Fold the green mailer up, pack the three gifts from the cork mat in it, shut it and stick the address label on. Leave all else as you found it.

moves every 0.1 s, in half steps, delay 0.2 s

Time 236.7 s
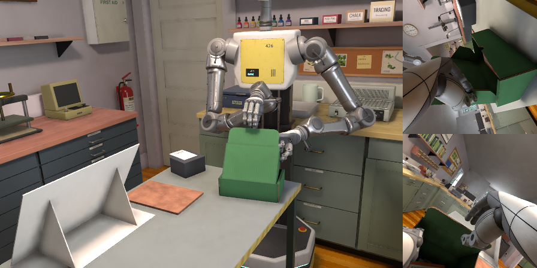C516 R544593580480579442474439425032t515526634i525575635m507575635r489575631e507615680 L567621566470535411595507471000t517460633i519447635m507452567r489453560e676608651

R498500501 Lt499484494i503518491
Lt499485495i503517492
Rt501504500i500496500m500497500r500497500 Lt499485495
Rt501506500i500495500m500495500r500495500 Lt499485495
Ri500495500 Lt500484495i503516493
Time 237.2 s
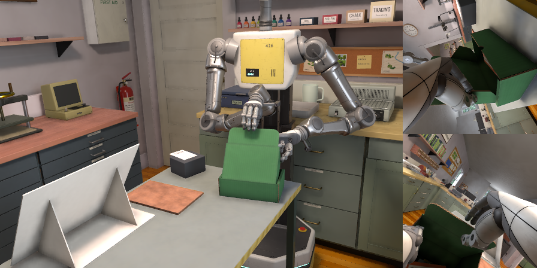C516 R543595578480579442474439425032t515527634i525575635m507575635r489575631e505614680 L567621566470535411595507471000t517461634i518447634m507452567r489453560e676608651

Rt501505500i500495500m500495500r500495500 Lt500485495i503515493
Rt501504500i500495500m500495500r500495500 Lt500485495
Rt501504500i500495500m500495500r500495500 Lt500485495
Rt501504500i500494500m500495500r500495500 Lt500485495
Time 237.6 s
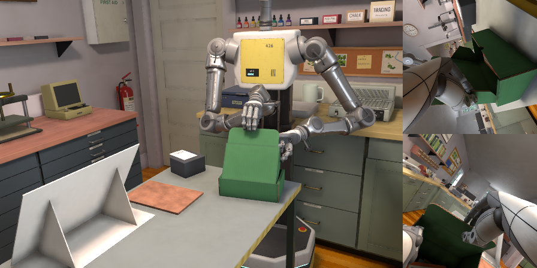C516 R543595578480579442474439425019t516533634i525568636m507568635r489569631e505614680 L567621566470535411595507471000t517461634i518447634m507452567r489453560e676608651

Rt501504500i500494500m500495500r500495500 Lt500485495
Rt501504500i500494500m500495500r500495500 Lt500485495
Rt501504500i500494500m500495500r500495500 Lt500485495
Rt501504500i500494500m500495500r500495500 Lt500485495i503514494
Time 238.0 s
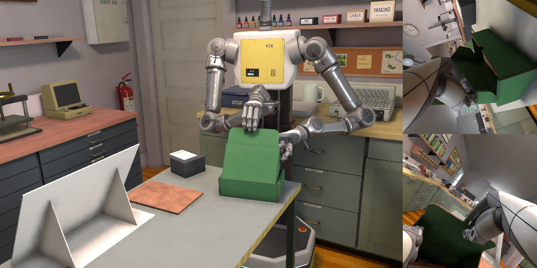C516 R543595578480579442474439425009t516538634i525562636m507563635r489563631e505614680 L567621566470535411595507471000t517461634i518447634m507452567r489453560e676608651

Rt501504500i500499499m500495500r500495500 Lt500485495
R500504508491502502500t500501500i499497499m500499500r500496500 Lt500485495
R503516519478502506500t501507498i499494498m500499499r500495500 Lt500485495
R507526527468500512500t501514495i498491497m499497498r500497499 Lt500485495
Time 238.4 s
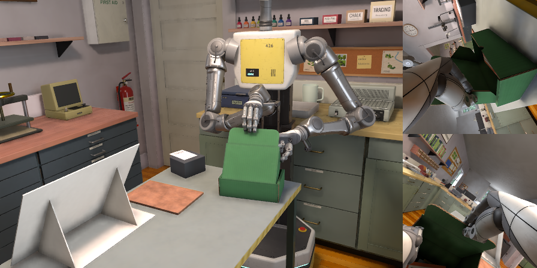C516 R543595578480578441474438426001t517541635i525557636m507557636r489557632e505614680 L567621566470535411595507471000t517461634i518447635m507452567r489453560e676608651

R507530527465500513500t502518493i498489496m499495497r500496498 L497496503t500485495
R506534524466500511500t502517493r500495498e467506530 Lt500485495
R507536521470498510500t501517494i497488496m500494498r500495498 Lt500485495
R506536514479498507500t501516494 Lt500485495
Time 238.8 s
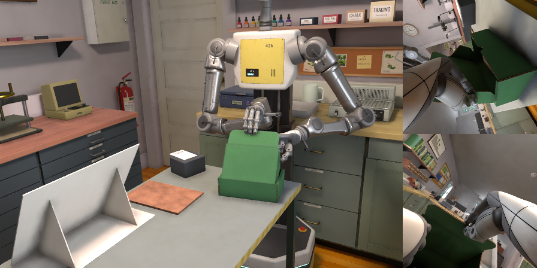C516 R544599582473561426480421442000t517543634i526557636m506557635r489557632e501617687 L566622566470535411595507471000t517461634i519447635m507452567r489453560e676609651

R504532509t501516494i497488495m500495498 Lt500485495
R501522504t501517493 Lt500485495
R499508502500500500500t501518494r500497499 Lt500485495
R499492498t502518493r500498499 Lt500484495
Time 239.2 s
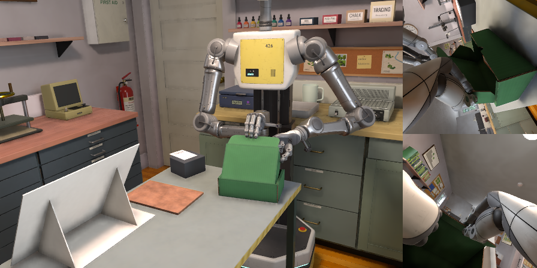C516 R546604585472550418484414453000t517541634i525556636m506556635r489555632e496617691 L566622566470535411595507471000t517461634i519447635m507452567r489453560e676609651

R496478493t502518493 Lt500484495
R496476493t502519493i497490496 Lt500492498i501507497
R499486498t501519493 Lt500501500i500501500
Rt501518493 Li500499500
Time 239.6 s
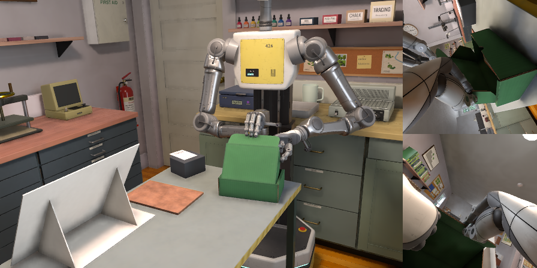C516 R545602583472550418484413453000t517542634i525556636m506556635r489556632e496617690 L566622566470535411595507471000t517461634i518447635m507452567r489453560e676609651

R499498504t501518493
Rt501518493i498489496m500496498 Lt500500499i500499499
Rt501518493 Li499496500
Rt501518494r500496498 Lt500502499i499489500m500500501
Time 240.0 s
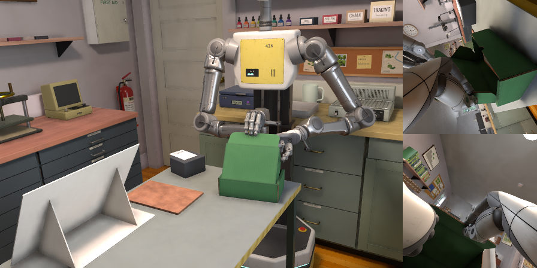C516 R545601583472550418484414452000t517542634i524556636m506556635r489556632e497617690 L566621566470535411595507471000t516465635i519448634m507452567r489453560e676609651

Rt501518494 Lt499506499i497477500m500501506r500502505
Rt501518493 Lt499509500i498478500m500502508
Rt501518493 Lt499506500i499489500m500501508r500501506
Rt501518493 Lt500501501i500499501m500499504r500501506
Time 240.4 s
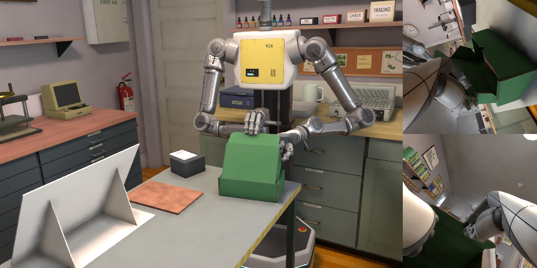C516 R545601583472550418484414452000t517542635i525556636m507557635r489556632e497617690 L566621566470535411595507471009t515469634i517435635m507452571r489455563e676609651

Rt501517493 Lm500499504r500501505
Rt500517493 Lt501497500r500501504
Rt500518493
Rt500518493 L503492518t500501500i500498500m500500502
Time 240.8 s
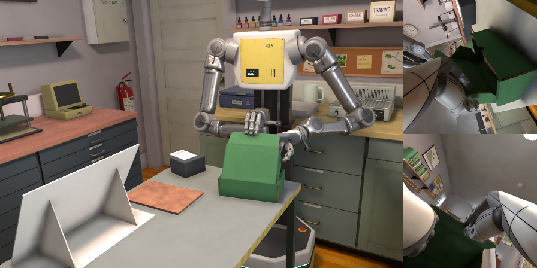C516 R545601583472550418484414452000t517542634i525556636m507557635r489556632e497617690 L566621566470535411595507471016t515472634i517428636m507453577r489456569e676609651

Rt500518494i498490496 L513482543
Rt500518494 L529478552505500497500
Rt500518493 L546478536516500494500
Rt500518493 L553482511527500491500
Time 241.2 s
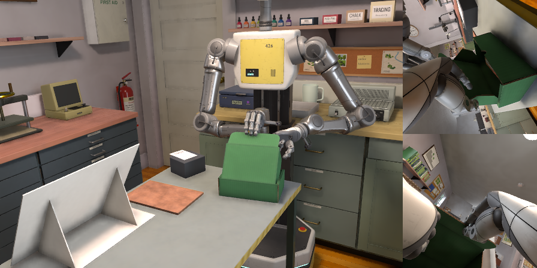C516 R545601583472550418484414452000t517542634i525556636m507556635r489556631e497617690 L568619572470535411595507471016t515472634i517427636m507453580r489456571e678608654

Rt500518493 L553486490534500489500
Rt500517493 L547486474535502487500t499503500i499497500
Rt500517493 L538484461535502487500t499506500i499494500
Rt500518493 L525480453537502487500t499509500i500491500
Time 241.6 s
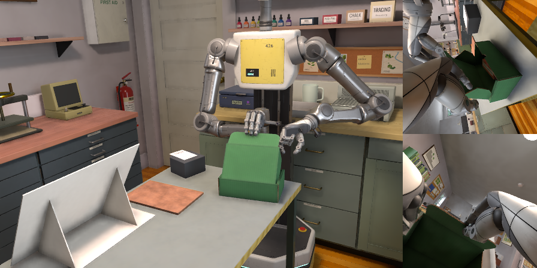C516 R545601583472550418484414452000t517542634i525556636m507556635r488556631e496617690 L580617573473554420596506472016t515472634i517427636m507453580r489456571e691595647

Rt500518493 L513476447537502485500t498511500i500489500
Rt500518493 L503474443537500485500t498511500i500489500
Rt500518493 L498474441537500487500t498511500i500489500
Rt500518493 L491476442537500487500t498511500i500489500e463410411
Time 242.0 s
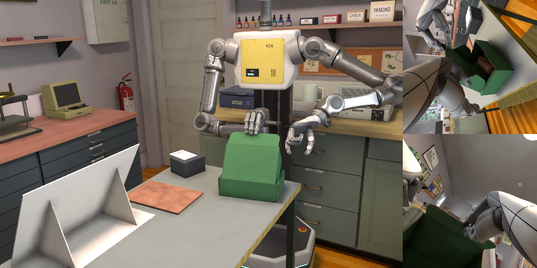C516 R545601583472550418484414452000t517542634i525556636m507556635r489556631e496617690 L585614563479575438596504472032t513482634i516416636m507453580r489456571e698571624

Rt500518493 L484480444537500487500t498511499i500489499e448434419
Rt500518493 L472486451537502487500t498511499i500489499e435462426
Rt500517494m499497499 L460494458537502487500t498511500i500489500
Rt500518493 L449502465537500487500t498511500i500489500
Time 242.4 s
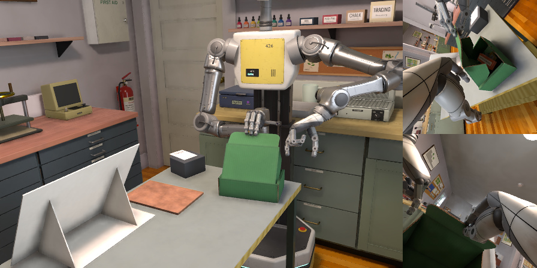C516 R545601583472550418484414452000t517542634i525556636m507556635r489556631e496617690 L583611551487590459596502473053t511496634i516402635m507453580r489456571e690552605

Rt499518493 L445508472537500487500t499509499i500492499
Rt499518493 L438514477532502488500
Rt499518493 L427520478523502492500
Rt499518493 L415528485512500495500
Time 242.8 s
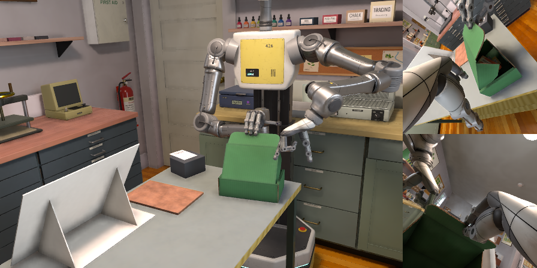C516 R545601583472550418484414452000t517542634i525556636m506557635r488556631e497617690 L573613544495599485596501473072t509509633i516389635m507453580r489456571e673551592

Rt499518493 L408538495
Rt499518493 L410544508
Rt499518493 L417550516
Rt499517493 L433552517
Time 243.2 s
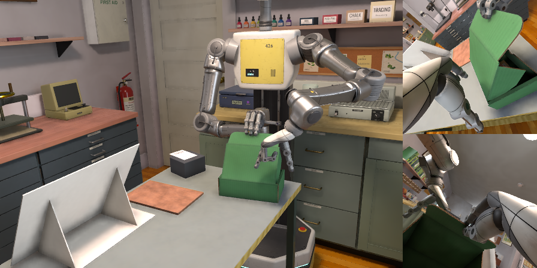C516 R545601583472550418484414452000t517542634i525556636m506557635r488556631e497617690 L555620541498600494596500472074t509510633i516388634m507453580r489456571e652557584

Rt499517493 L454556514e453530504
Rt499517494 L475556510e467526505
Rt499517494 L488548507
Rt499517494 L495532505
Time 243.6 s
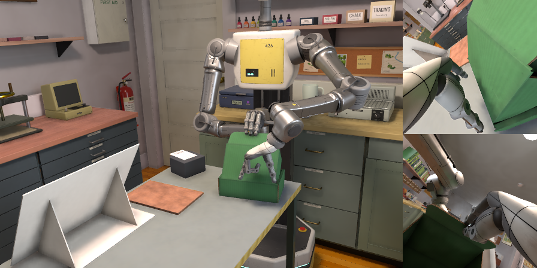C516 R545601583472550418484414452000t517542634i525556636m506557635r488556631e497617690 L542632544498600494596500472074t509510633i516388634m507453580r489456571e639564584

Rt498518493 L499514504
Rt498518493
Rt498518493
Rt498518493
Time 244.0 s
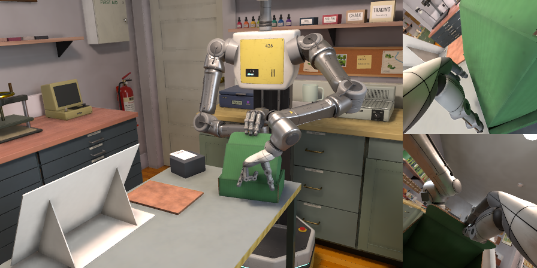C516 R545601583472550418484414452000t517542634i525556636m506557635r488556631e497617690 L541638544498600493596500472074t509510633i516388634m507453580r489456571e637567585

Rt498518493 L498498508
Rt498517493 L500500515
R499504504t498517493 L500502516
R503514505500504500500t498517493
R504526507t498517494
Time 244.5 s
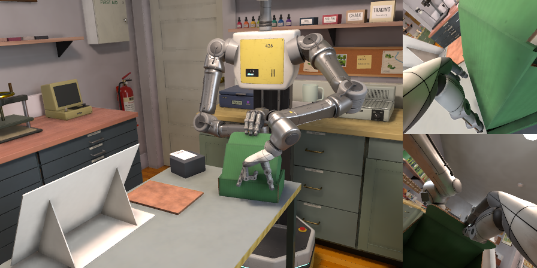C516 R545601583472550418484414452000t517542634i525556636m506557635r489556631e497617690 L541638546498600493596500472074t509510633i516388634m507453580r489456571e637568585

R502536507t498517494
R501540502t498518493e497500503
R499538496t498519493e497498497 L499498502t500499500
R496536491502502499500t498519493i498491496r500498499 Li501500500
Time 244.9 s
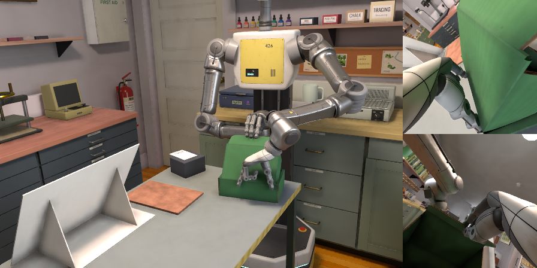C516 R546604584470550419483413453000t517541634i525556636m506556635r489555631e498618692 L541638547498600493596500472074t509511633i516388634m507453580r489456571e638568585

R495536488507502496500t498520493i498491497
R494534486512500495500t499512496i499496498m500497499r500499500
R494530486516500494500t501504499i500501500m500499500r500501500
R495524488516500496500t501505499m500498500 Li502499500
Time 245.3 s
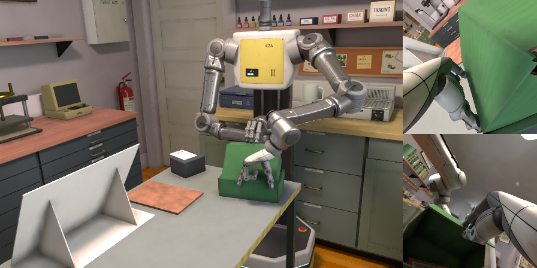C516 R546611585470550419482413453006t516535636i525555636m506559635r488554631e498618692 L541638546498600493596500472074t509510633i515389634m507453580r489456571e638568585

R496516493m500498500r500502500
R497506497t501505499i500501500m500498499r500502500 L502484509t500499500
Rt501503499i500502500r500502500 L503460513502500499500
Rt500499499i500506500m500503499r500506500 L504442524504502499500
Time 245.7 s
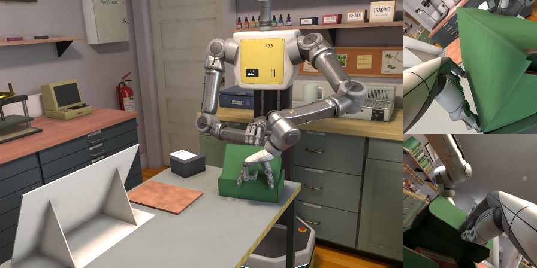C516 R545615583471557423480418447010t515533636i525557636m506562637r488555631e499618692 L541638546498600493596500472074t509510633i516388634m507453580r489456571e638568585

Rt499495498i500513500m500508499r500510500 L507438535505502497500t500499500
Ri500514499m500509499r500511501 L503440540505502497500t500501500
Rt500497500i499512499m500505500r500508501 L495442542505502497500i499500500
Rt500501500 L486446542504502499500
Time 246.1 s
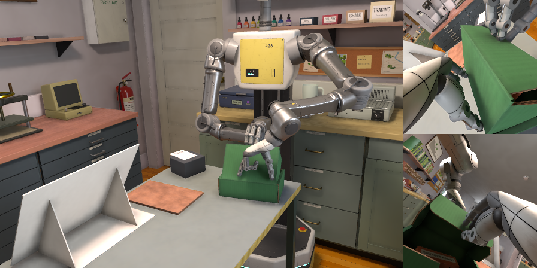C516 R545616583471557423480418446014t516533635i525563636m506564635r488561630e499618692 L543628551499600496596500471073t509509633i517387634m507453580r489456571e642564584

R498500501i500500501m501501501 L484450541504502499500
R499502502502500499500i501496500 L485458537504502499500
R499506504505500497500i501495500m501501501 L486468534i501500500
R501510504509500496500m500501502 L490482528i502500500
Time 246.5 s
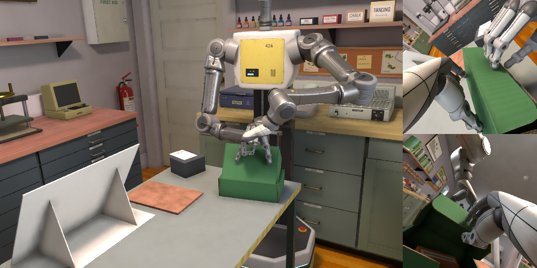C516 R545616583471557423480418446023t515531634i524574635m506568634r488569631e499618692 L541617559500600498596500471074t509510633i515388634m507453580r489456571e645559583

R500518506512500495500 L498496522e499494498
R502524507514500496500i499498500 L503506519
R501530504514500496500m500502501 L507510521i502497499
R501534504512500495500i499498500 L508514523i502496499
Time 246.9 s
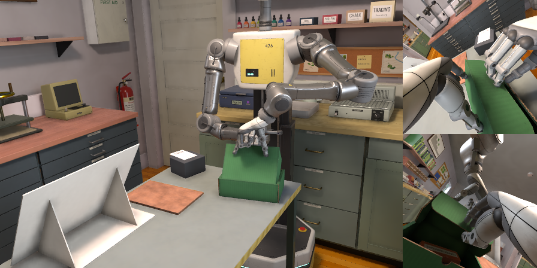C516 R546618584473562427478422442021t516532634i525570635m507568635r488569631e500619694 L539613565500600499595500470072t509510633i515391635m507453580r489456571e645557582

R500536506510500494500m500501500e501502502 L508516525i501495498
R500534506509500496500 L508518525i501494498
R498530506507500498500i501500501m500501500 L506518524
R498526506507500498500i501501501 L505516520
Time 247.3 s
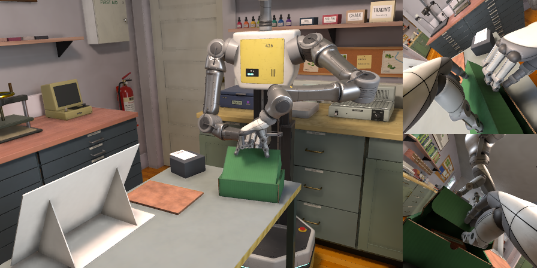C516 R546625585475569432475428435020t516532634i524567635m507569636r488569631e502620696 L541616569500600500595500470073t509510633i517390635m507453580r489456571e648559584

R501522504509500496500 L505518518
R500518506512500495500i500501500 L503518518
R502514509514500494500 L502520515
R503508511516500494500m500505501 L503520513
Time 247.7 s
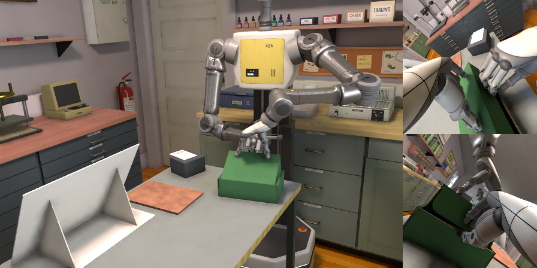C516 R547631586476573436474432431019t516532634i525568636m506567635r488569631e503621697 L542619573500600500595500470074t509510633i516387634m507453580r489456571e650561585

R503502511519498493500 L503518511
R502500509514498494500m500506502 L501514511
R500498506507500498500 Lt500499500
hold
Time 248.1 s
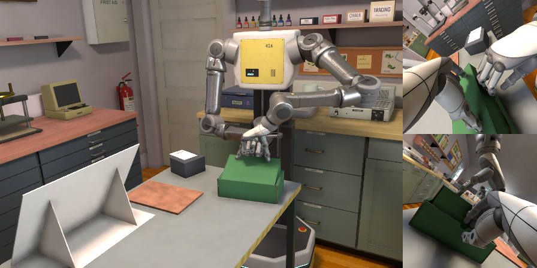C516 R547634588479580444472440425019t516532634i525568636m506567635r488569631e505621699 L543623574500600500595500470074t509511633i516387634m507453580r489456571e651564586

L501502504
Li502499500
R501490513502498499500t500502501i500496500m500497500r500496500
R504476530509494498500t501504501m500496500e489500509 Lt500498500
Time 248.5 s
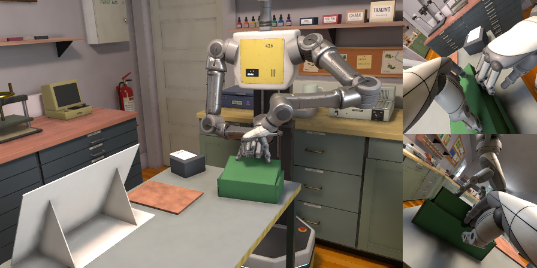C516 R548634589480583448471444422021t516532634i525568636m506569636r488569631e506622699 L543624575500600500595500470074t509510632i516387634m507453580r489456571e651564587

R487468540513488497500m500495499 L497502503t501497500
R453466535518486497500t501506499i500496499m500497499 L495508503t501496501
R425470525520484495500t500501500i500500499e426488513 L493514502i501501500
R412474517520484495500i500501500e413480507 L496518505t501496501i501501500
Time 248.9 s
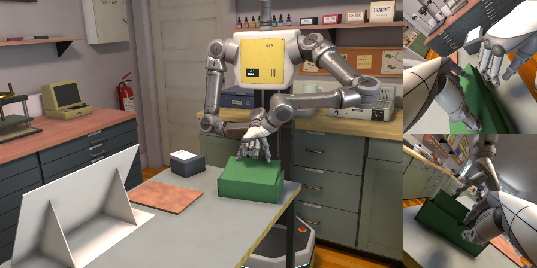C516 R546630595485587453475450417013t516535635i525564636m506565635r488565631e503622701 L543625575500600500595500470074t509509632i517386634m507453580r489456571e651564587

R413476513518486495500t500499500e412474503 L500522506t500498500i500501500
R422480512518486497500 L502522507
R431482510515488498500 L503524505i499501500
R442484509513490497500 L501524504500500500500t500499501
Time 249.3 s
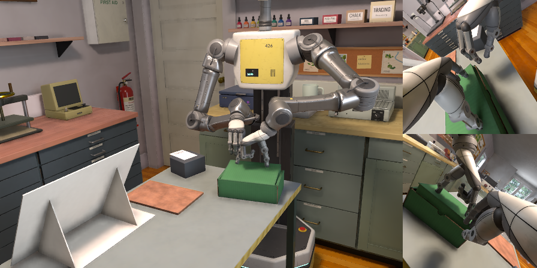C516 R529625599493593464483464408012t516536634i525565635m506565635r488565631e486618704 L543629576500600500595500470071t509507633i518387634m507453580r489456571e650566587

R452486507511492497500 L501520504
R461488506509494498500 L501514502i499501501
R474492505504496499500 L501510502t500499500
R487496503
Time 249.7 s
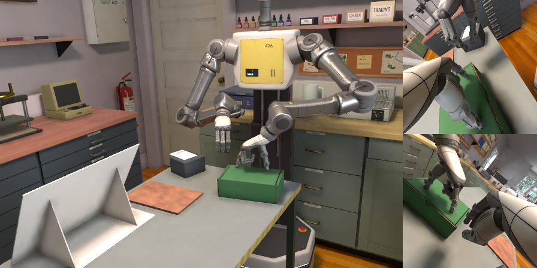C516 R517622601497596473490473404012t516537634i525565636m506565635r488565631e473612705 L543633576500600500595500470070t509507633i517388634m507453580r489456571e650569588

hold
hold
R501498502
Li499500500
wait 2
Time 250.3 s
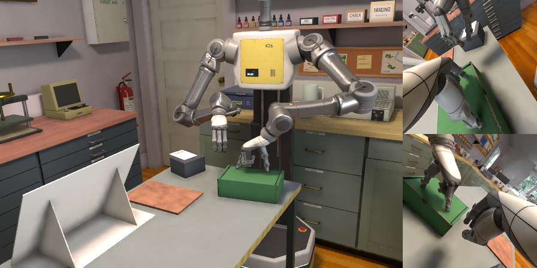C516 R515621601498597474491474404012t516537634i525565636m506565635r488565631e469610706 L543634576500600500595500470070t509506633i516388634m507453580r489456571e650569589

hold
R502500501
hold
Li500501500
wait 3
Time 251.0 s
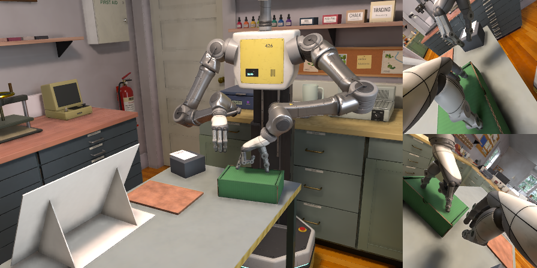C516 R515622601498597474491474404012t516537634i525565636m506565635r488565631e470610705 L543634576500600500595500470070t509506633i516388634m507453580r489456571e650569589

Li501501500
Li501502500
Li501503501
Li500504501
Li500506502
Li500507502
Li500507502
Li500507502
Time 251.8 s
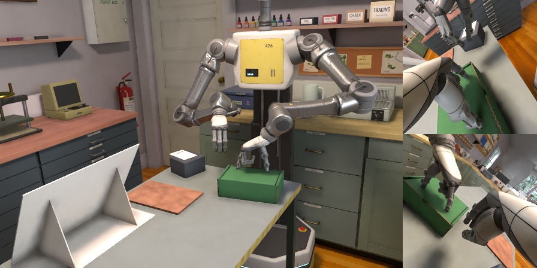C516 R515622601498597474491474404012t516537634i525565636m506565635r488565631e470610705 L543634576500600500595500470069t509506633i517390634m507453580r489456571e650569589

Lt500501500i500507501
Lt499503500i500507501
hold
Lt500502500
Lt500501500i501506502
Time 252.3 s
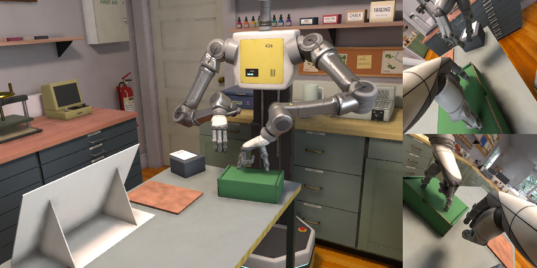C516 R515622601498597474491474404012t516537634i525565636m506565635r488565631e470610705 L543634577499600500595501470068t509508633i516395636m507453580r489456571e650570589

hold
Li501507502
Li501506501
hold
